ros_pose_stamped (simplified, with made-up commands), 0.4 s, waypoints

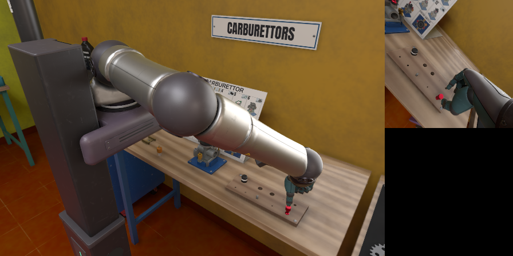R 320 -421 81, 0 0 -100, 97 26 0, 15, tips 15 26 124, 15 68 125, 7 44 74, -10 40 66, -21 39 59. Base. Camera -316 -592 657, 66 58 -48, 65 -76 -2
pose: {position: {x: 0.3199, y: -0.4208, z: 0.0809}, orientation: {x: 0.610, y: 0.792, z: 0.001, w: 0.001}}
gripper: {position: 0.0151}
thumb: {thumb_x: 0.0152, thumb_y: 0.0257, thumb_z: 0.1239}
index: {index_x: 0.0153, index_y: 0.0678, index_z: 0.1252}
middle: {middle_x: 0.0066, middle_y: 0.0437, middle_z: 0.0739}
ring: {ring_x: -0.0099, ring_y: 0.0401, ring_z: 0.0662}
little: {little_x: -0.0213, little_y: 0.0391, little_z: 0.0595}
base: {forward: 0.0000, left: 0.0000, turn_left: 0.000}

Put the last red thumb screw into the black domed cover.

pose: {position: {x: 0.3205, y: -0.4216, z: 0.0406}, orientation: {x: 0.610, y: 0.792, z: 0.000, w: 0.001}}
gripper: {position: 0.0153}
thumb: {thumb_x: 0.0153, thumb_y: 0.0255, thumb_z: 0.1239}
index: {index_x: 0.0152, index_y: 0.0680, index_z: 0.1252}
middle: {middle_x: 0.0066, middle_y: 0.0441, middle_z: 0.0734}
ring: {ring_x: -0.0100, ring_y: 0.0400, ring_z: 0.0659}
little: {little_x: -0.0211, little_y: 0.0391, little_z: 0.0595}
